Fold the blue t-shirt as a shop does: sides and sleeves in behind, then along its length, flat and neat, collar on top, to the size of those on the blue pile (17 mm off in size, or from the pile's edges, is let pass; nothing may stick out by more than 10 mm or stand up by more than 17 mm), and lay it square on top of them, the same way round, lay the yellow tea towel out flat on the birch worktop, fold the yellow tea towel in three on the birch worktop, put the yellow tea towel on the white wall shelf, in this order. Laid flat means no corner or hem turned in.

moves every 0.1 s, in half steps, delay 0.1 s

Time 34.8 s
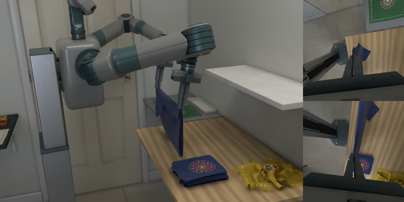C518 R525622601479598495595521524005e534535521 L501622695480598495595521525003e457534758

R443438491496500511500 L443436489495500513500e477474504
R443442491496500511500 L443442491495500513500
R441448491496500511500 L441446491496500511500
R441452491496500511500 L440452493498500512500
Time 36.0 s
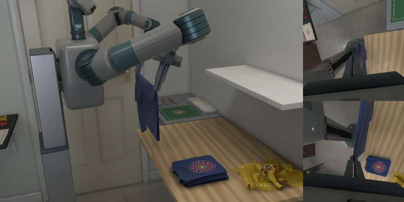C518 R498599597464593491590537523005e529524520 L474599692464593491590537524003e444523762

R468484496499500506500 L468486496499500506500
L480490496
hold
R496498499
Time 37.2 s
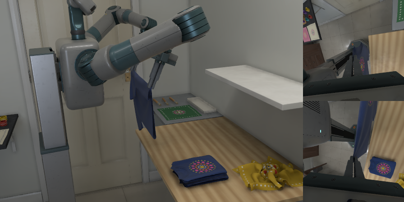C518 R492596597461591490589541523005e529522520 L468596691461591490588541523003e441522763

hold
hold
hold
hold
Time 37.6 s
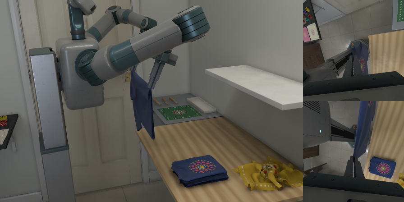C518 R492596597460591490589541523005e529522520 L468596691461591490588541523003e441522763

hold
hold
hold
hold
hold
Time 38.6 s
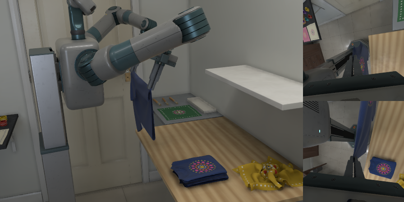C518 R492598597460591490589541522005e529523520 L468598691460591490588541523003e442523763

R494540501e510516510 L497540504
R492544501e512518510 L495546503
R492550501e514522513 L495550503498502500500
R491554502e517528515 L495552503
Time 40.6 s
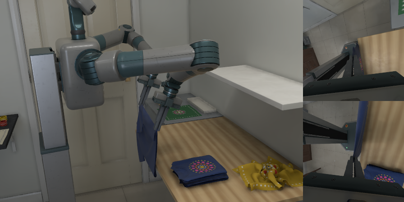C518 R498650602463592493591538518005e541551532 L478650697462592492591539518003e456551763

R574558520501506494500e507530518 L599558526503506492500e551532469
R574556520501506494500e507528518 L599556526501506492500e551532465
R570554519502506490500 L593554525502506490500
R568552519502506488500 L589552525502506488500
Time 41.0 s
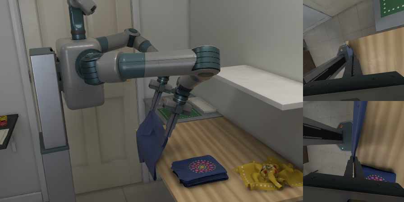C518 R511660605465593494592536515005e542556534 L495660701465593494592536515003e464557758

R566550516503506486500 L585548522503506486500
R565548514503506484500 L586546518503506484500
R565546514503506482500 L587544516503506482500e534528472
R565542514503504482500e504516511 L585542516503506482500e532528471
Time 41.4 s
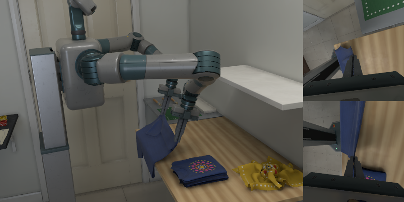C518 R522669608471596496595529512005e543561537 L510669704471596496595529512003e470563754

R567538512501504484500 L585540516501504482500e530528471
R567536512501504484500 L581538515501504484500
R565536514501504486500 L579536515501504484500
R561536511503506486500 L575534514503504484500
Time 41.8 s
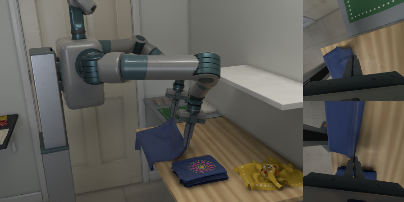C518 R534676610480598498597520510005e544563540 L524676707479598497597521510003e475567749

R561532511503504486500 L571530513503504484500
R559528511503502486500 L565528510503504486500
R557526513503500486500 L561526511503502486500e524524472
R555524512501500486500 L559524511503500486500
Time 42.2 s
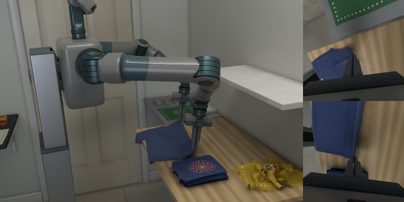C518 R544682612487599499599513508005e544567542 L536681709487599499599513508003e478572745

R553522510500500488500e503512525 L553522510500500488500
R549520509500500488500 L549520509500500488500
R545518508502500490500 L545518508500500490500
R541516508502500490500 L541516508502500490500
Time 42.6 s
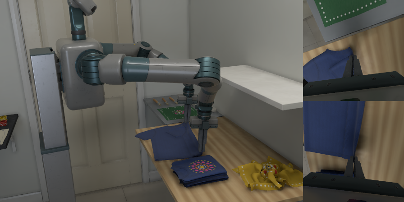C518 R553686614494600499599506508005e545569545 L546686711493600499599507508003e481576741

R537514507501500492500 L537514507502500490500
R535512507501500492500 L531512506
R529508505 L527510507501500492500
R526506505501502494500 L523508506
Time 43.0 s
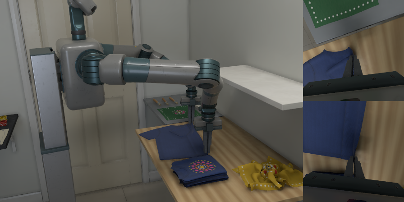C518 R560689615498600500600502508005e545571547 L552688712497600500600503508003e483579738

R516504503 L513504505501500494500
R508502501501500496500
hold
R498498500
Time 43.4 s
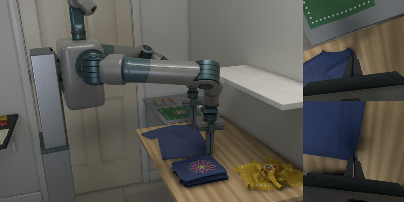C518 R563689616500600501600500507005e545572548 L555689712500600500600500508003e484581737

L498498500
hold
hold
R502500500 L502500498
R506504501 L506504499
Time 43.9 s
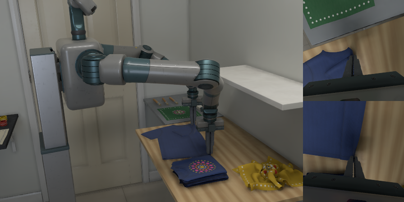C518 R563689616500600501600500508005e545572548 L555689712500600500600500508003e483581737

R508506501 L508506499
R510506500500500500511 L510504500500500500513
R510502500 L510502500
R508500499500500500519 L508500501500500500516
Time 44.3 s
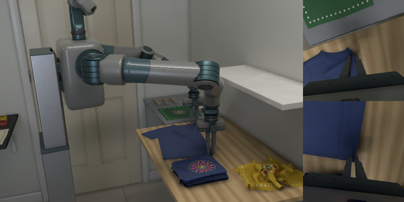C518 R565691616500600501600500508016e545573549 L557691712500600500600500508016e484582735

R508498499 L508498501
R510496500500500500508 L510494502500500498508
R510492500 L510492500
R508488501 L508488499
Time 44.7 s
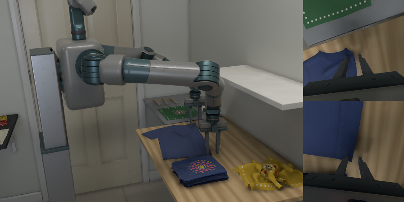C518 R566691616500600501600500508040e545573549 L559690713500600500600500508040e485583734

R504478501 L504480501e508490491
R500468500 L500470500
R492458499 L492458501
R486454499 L486452499
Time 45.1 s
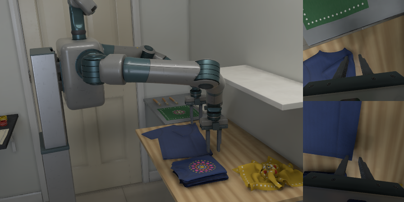C518 R567687616500600501600500508040e545571549 L560687713501600500600499508040e486581734

R486464499 L484462499
hold
hold
hold
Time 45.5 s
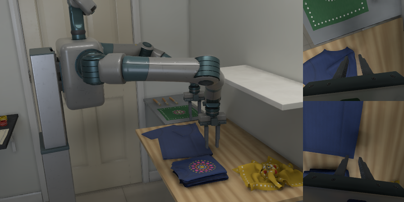C518 R566682616500600501600500508040e545568547 L558682713501600500600499508040e484576737

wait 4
L498498500
hold
hold
R488494500 L487494495
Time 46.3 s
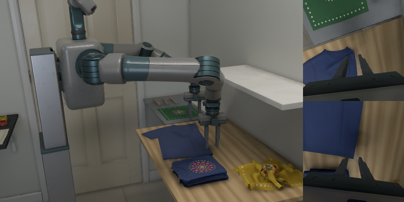C518 R566682616500600501600500508040e545568547 L558682713500600500600500508040e484576737

R480490500500500498500 L473492491
R468486498 L460488486
R462484497499502496497e498486500 L448484484500500498497e483480527
R454484498498502498497e500482500 L439482480e478472531
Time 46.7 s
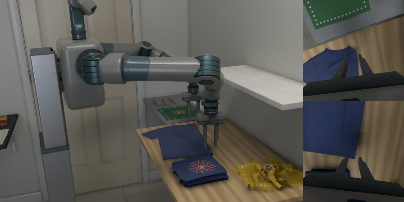C518 R563681616500600501600500508040e545567546 L555681711501600500600499508040e483575739

R448484496500500498500 L429482477500502498500
R440484497500500498500 L422482473
R434484496 L412484471500500498500
R427484497501500496500e500496500 L404486468498500498500e464476538
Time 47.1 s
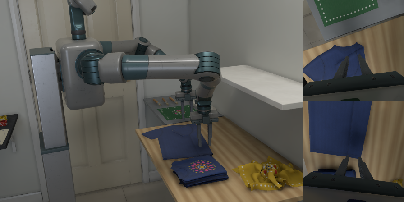C518 R555679615502600501600498507037e545563545 L544679708502600501600498507037e478569746

R426486494501500496497e499500496 L400488467499500496497
R421490496e499506494 L396490469
R420494493500502498500 L392492468500500498500
R420498493 L390496465
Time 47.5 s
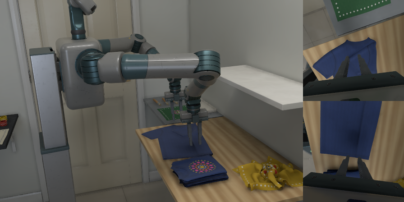C518 R545677615504600501600496507034e545562543 L530677704504600501600495507034e471565752

R420500493500500498500 L390500465500500500497
R422504494 L392504468
R422506494500500500496 L394508468e476510520
R426510494 L398512471e479516516
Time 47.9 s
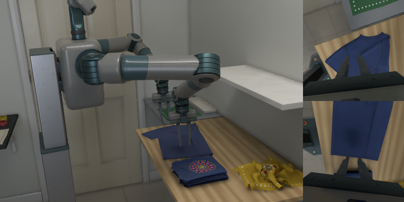C518 R530677614506600501600494507034e545565543 L510676698506600501600494507031e466565757

R428512495 L404514472e484520511
R434516494 L411514473e486524510
R440516493 L419516475500500502497
R446516494 L427516478
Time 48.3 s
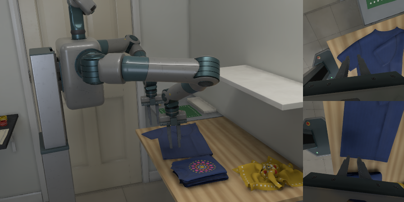C518 R518679613506600501600494507030e545569546 L494679693506600501600494507031e462568760

R454514496e500522520 L437514480e479540512
R460512497 L446512484e473548515
R468510496 L457510488
R478506496 L471508493
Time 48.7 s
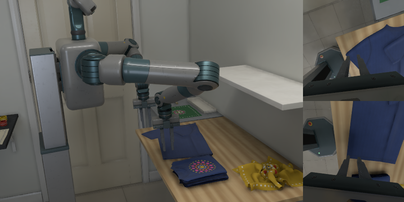C518 R510681613505600501600495507030e545573549 L483681690505600501600495507028e459574762

hold
hold
R498500498
hold
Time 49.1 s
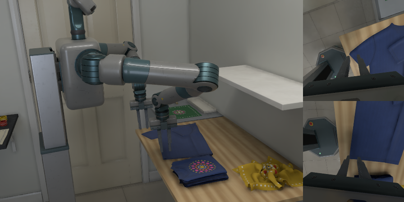C518 R508682612505600501600495507030e545575549 L479683689505600501600495508028e457578762

hold
hold
hold
R500500498
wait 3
R496502497 L498500500
R496506497 L496504499
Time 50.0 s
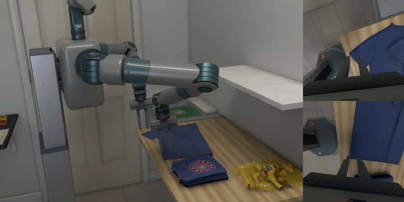C518 R508683612505600501600495507030e545575549 L479683689505600501600495507028e457578762

R494512497 L494510501
R492516497 L492516501
R492520497 L492522501
R492524497 L490526500
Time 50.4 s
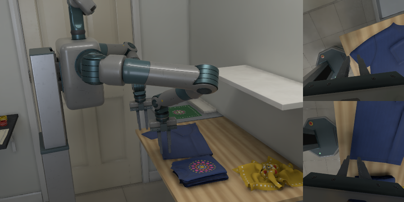C518 R507685612505600501600495507030e545577549 L479685690505600501600495507028e457579762

R494526497 L492528499
R494528497e493536495 L496528499
R496526499e492540490 L498526498
R496524499e490542486 L498522500
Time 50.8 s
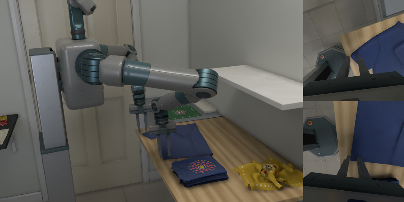C518 R507689612505600501600495507030e544581549 L478689690505600501600495507028e457582762

R500518500 L498516500
R500512500 L498512500
hold
hold
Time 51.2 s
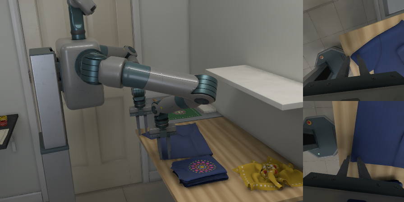C518 R507692612505600501600495507030e543586547 L478692690505600501600495507028e457585762

hold
hold
R498502498500500500494 L498502498500500500496
hold
hold
